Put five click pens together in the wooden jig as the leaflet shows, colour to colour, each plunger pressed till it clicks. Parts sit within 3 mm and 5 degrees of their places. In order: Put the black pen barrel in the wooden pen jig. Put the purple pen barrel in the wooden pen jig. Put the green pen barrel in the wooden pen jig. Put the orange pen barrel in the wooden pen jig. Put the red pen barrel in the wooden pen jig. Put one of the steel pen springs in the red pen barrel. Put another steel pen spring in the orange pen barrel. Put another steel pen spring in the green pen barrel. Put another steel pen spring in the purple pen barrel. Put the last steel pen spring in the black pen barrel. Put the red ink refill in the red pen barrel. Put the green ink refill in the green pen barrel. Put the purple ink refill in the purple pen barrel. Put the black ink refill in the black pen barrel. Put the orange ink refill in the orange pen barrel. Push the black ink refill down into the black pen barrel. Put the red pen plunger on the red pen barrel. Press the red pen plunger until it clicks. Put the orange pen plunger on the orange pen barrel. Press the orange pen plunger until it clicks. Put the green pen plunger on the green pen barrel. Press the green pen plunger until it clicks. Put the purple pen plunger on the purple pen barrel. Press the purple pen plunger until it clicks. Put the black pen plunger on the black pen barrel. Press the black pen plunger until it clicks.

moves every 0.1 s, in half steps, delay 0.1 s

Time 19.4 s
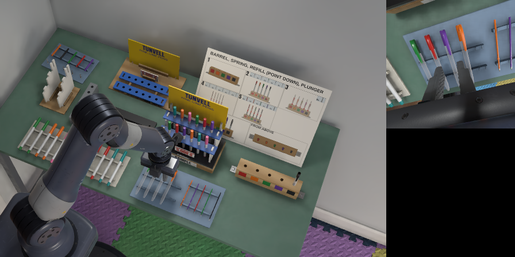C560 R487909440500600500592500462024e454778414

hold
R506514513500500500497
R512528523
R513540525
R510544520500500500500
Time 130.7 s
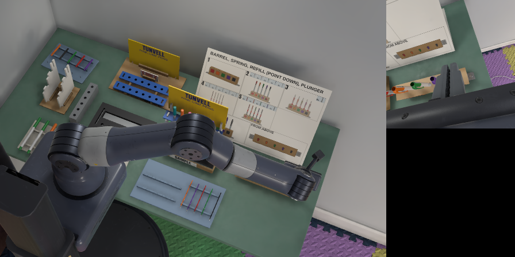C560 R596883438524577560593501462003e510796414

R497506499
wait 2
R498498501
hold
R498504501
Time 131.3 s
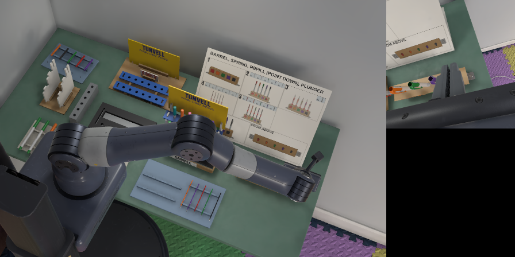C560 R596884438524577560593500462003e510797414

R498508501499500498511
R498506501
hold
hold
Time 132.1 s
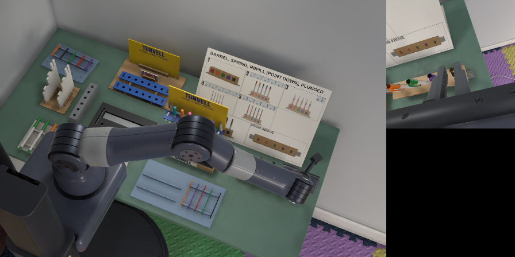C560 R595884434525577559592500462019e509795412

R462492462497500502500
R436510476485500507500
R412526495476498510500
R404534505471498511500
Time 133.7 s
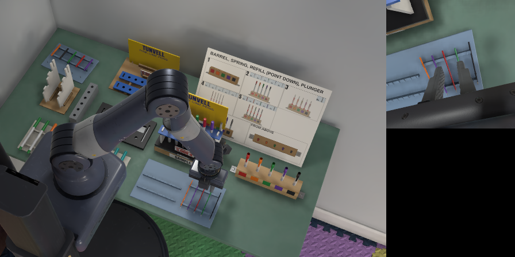C560 R523910432501600501592499462024e493772430

R491502501
hold
hold
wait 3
R502500499
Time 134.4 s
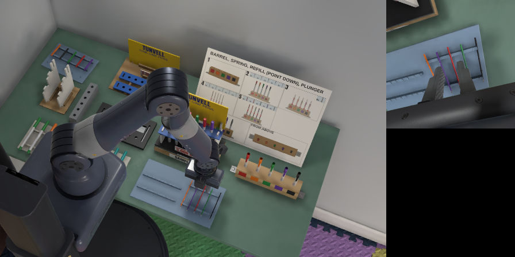C560 R522910432500600500592500462024e493772430

hold
R499500498
hold
hold
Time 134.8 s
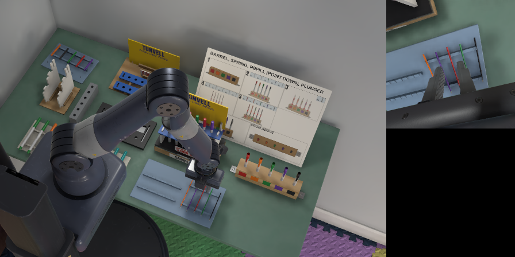C560 R522910432500600500592500462024e494772430

R506512513500500500489
R511524526
R513534532
R511540529
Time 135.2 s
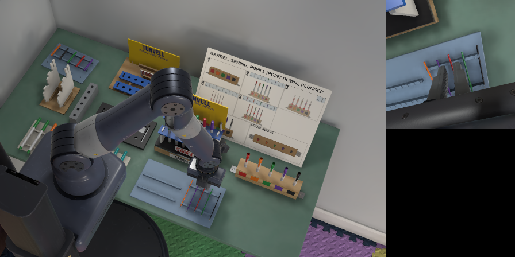C560 R524915436500600500592500462013e497776433

R506538517
R501530506
R500516500
R500508500
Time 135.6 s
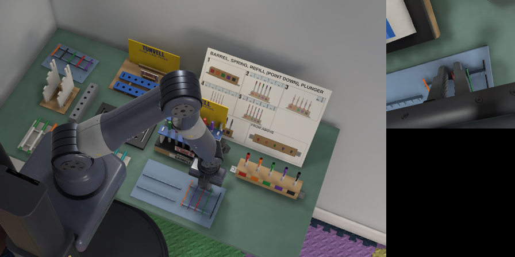C560 R525921438500600500592500462013e502782435

hold
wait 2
R500502500500500500487
hold
hold
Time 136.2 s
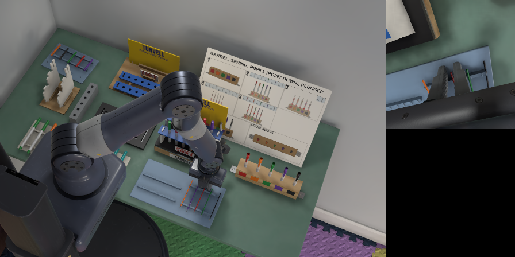C560 R525921438500600500592500461004e502782435

hold
hold
R497502499
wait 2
R497484499
R500464500502500499500
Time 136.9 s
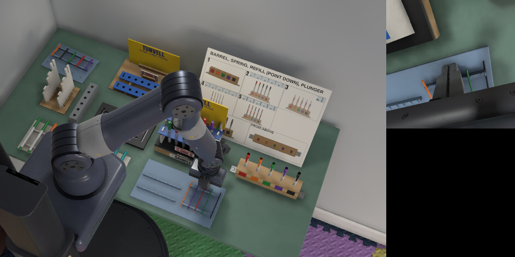C560 R525921438500600500592500462001e501781435

R508440502509502495500
R518424503518506491500
R531408504532508487500
R542402507543510483500
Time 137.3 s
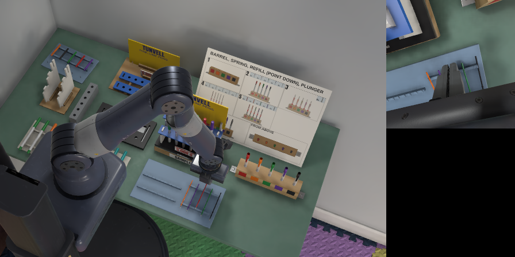C560 R528907439505599510591500459001e491770429

R548402510547508478500
R551410513550504474500
R550418516551500476500
R547422516551496476500
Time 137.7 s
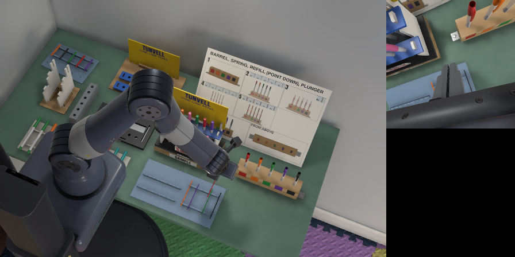C560 R539885442524585547589500455001e483763420

R542434514546496476500
R536444513541496479500
R536446516544496480500
R537440515550494478500
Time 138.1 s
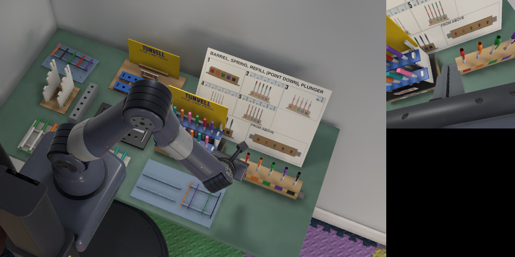C560 R547873444533564569590500457001e484765413

R534440514552494477500
R530446514552496477500
R521460515554496476500
R514474515553496479500
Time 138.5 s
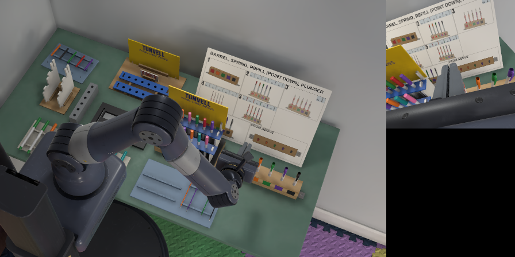C560 R554860447538528588592500460001e492774407

R510490520540498485500
R509500530524500490500
R508504532511500495500
R508506528504498500500
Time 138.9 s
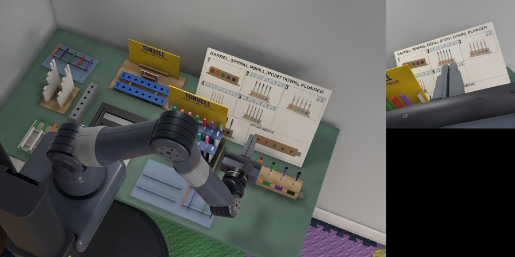C560 R557858452539501592592499461001e500782408

R503504517
hold
hold
hold
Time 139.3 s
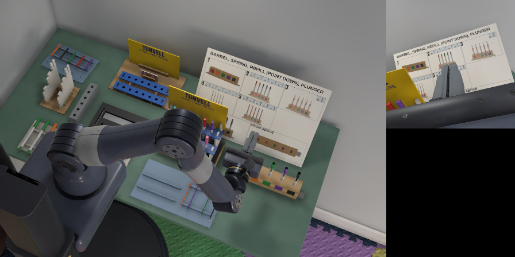C560 R558859455538500593593500462001e501783409

hold
R498510501
R498524501
R500540500
R499550498
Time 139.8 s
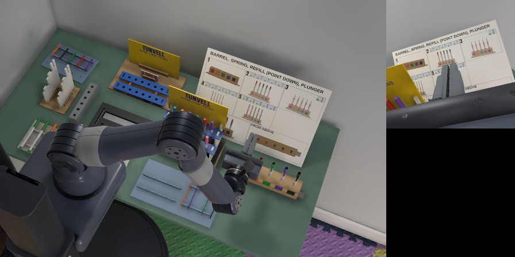C560 R558864455538500593593500462001e504787408

R497562499
R498566501
R498560501
R498550501
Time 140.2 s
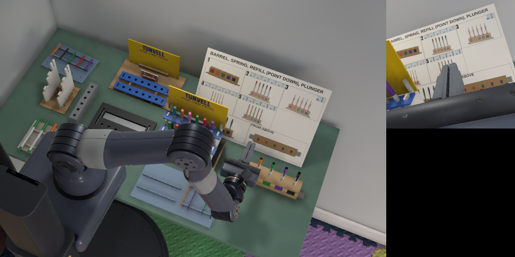C560 R558878455538500593593500462001e510798407

R498536501
R500522500
R498510501
hold
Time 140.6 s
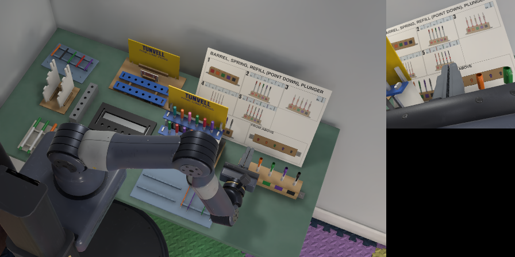C560 R558884455538500593593500462001e512803406

hold
hold
hold
hold
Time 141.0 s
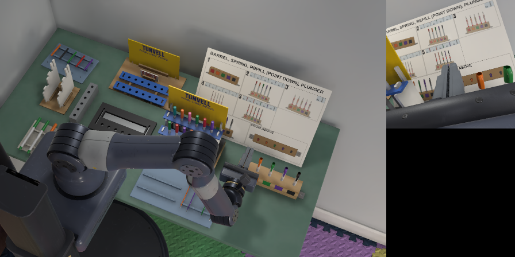C560 R558884455538500593593500462001e512803406

hold
hold
R498502501
R498504501
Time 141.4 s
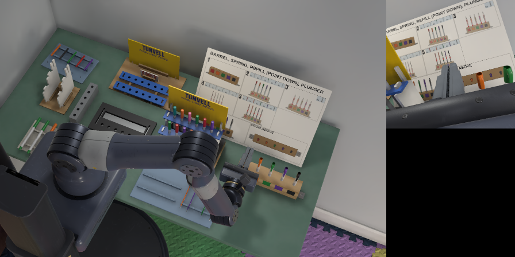C560 R558884455538500593593500462001e512803406

R498504501
hold
hold
hold
R500498500500502500512
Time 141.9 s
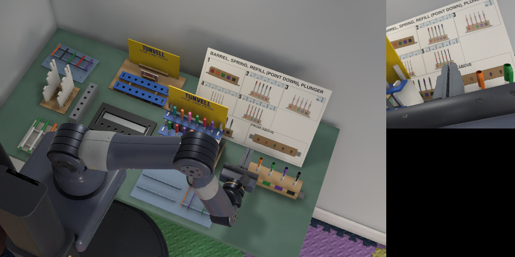C560 R558884455538500593593500462001e512804406

hold
hold
hold
R494498494500500500515
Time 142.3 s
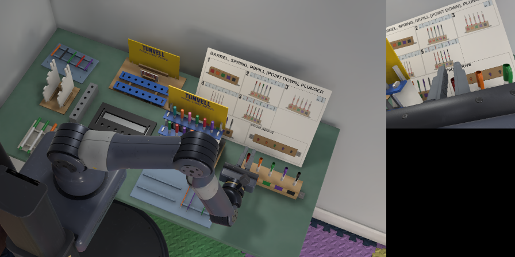C560 R558884455539500592592500461013e512804406

R491496485
R489494474
R489492462
R492492460
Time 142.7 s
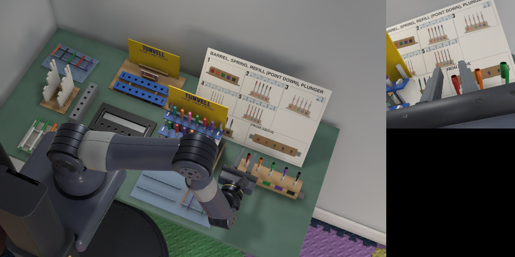C560 R557884450539500592592500461028e510803402

R494492468
R497494480
R497498492
hold
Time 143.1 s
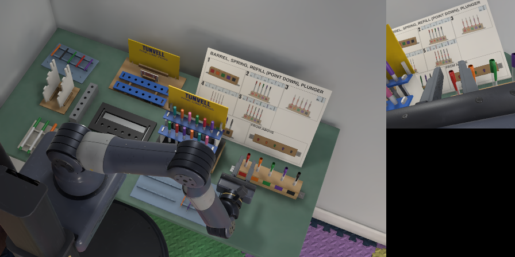C560 R556882444539500592592500461028e509802399

R498500501
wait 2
R496504500490500504496
R492510498477500509500
R487518494465500515500
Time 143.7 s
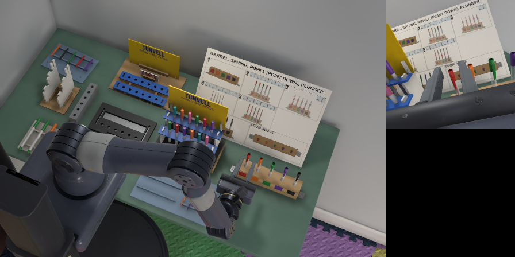C560 R555883444539505592592500461024e507799399

R483524492453500519500
R480526491449502520500
R479524489449502520500
R478524488446502524500
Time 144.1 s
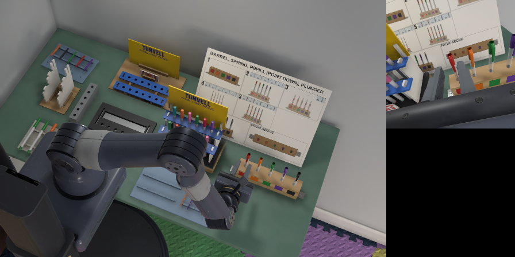C560 R551889442535546582592500460024e500785404

R478524488448502523500
R477524486448500523500
R477522486450500522500
R480520487453500519500
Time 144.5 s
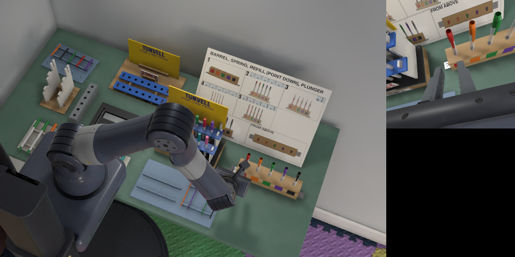C560 R547895439525578557591500460024e494774413

R480518487459500518500
R473522484458500519500
R461530479454498521500
R441542473452498521500
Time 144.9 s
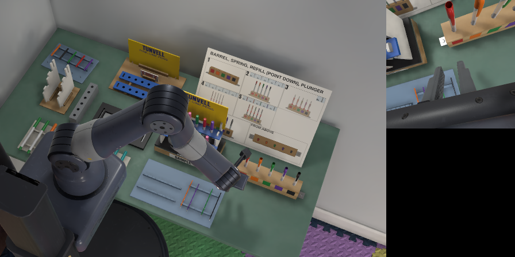C560 R542899435514593533592500460024e492771421

R431550468453498519500
R437546473463496516500
R455532481474498511500
R475516490
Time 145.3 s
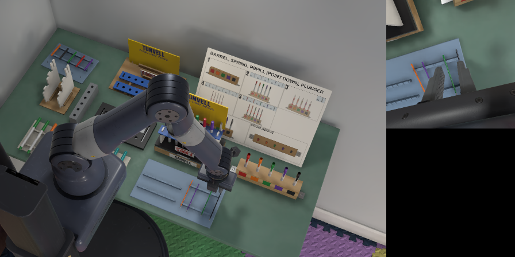C560 R529909430502600504592500462024e495773427

hold
R496500498498500501500
R497500499
hold
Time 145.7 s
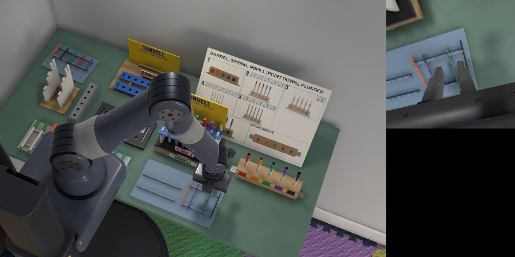C560 R528910429500600500592500462024e495774428

hold
hold
R504512514500500500489
R510524527
R512536535
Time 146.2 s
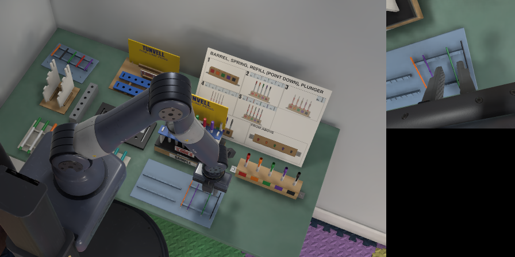C560 R528912431500600500592500462014e497776430

R512540530
R507538519
R503530508
R498518501
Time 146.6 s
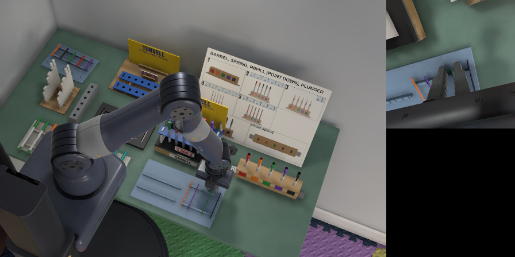C560 R530920436500600500592500462013e502783434

R499508498
hold
hold
R499502498500500500486
